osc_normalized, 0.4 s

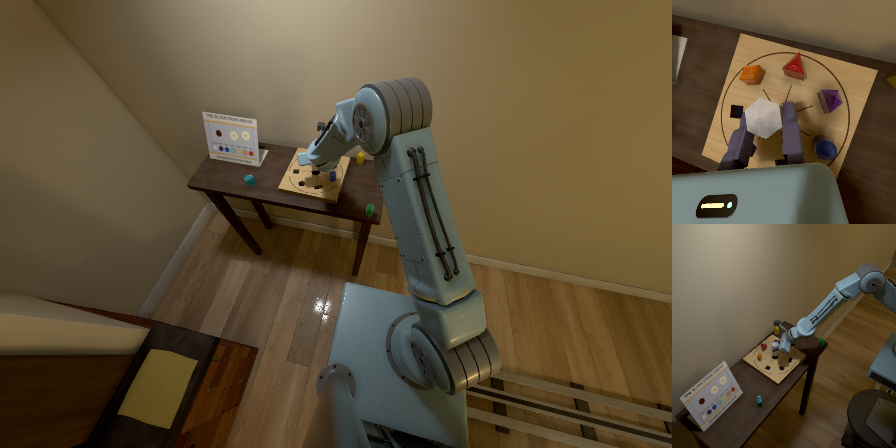R 604 405 100, 63 31 -71, 45 -89 1, 31. Camera 6 200 699, 48 11 -87, 23 -97 0

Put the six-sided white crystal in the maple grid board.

[0.003, 0.004, -0.052, 0.010, 0.005, 0.009, 0.40]
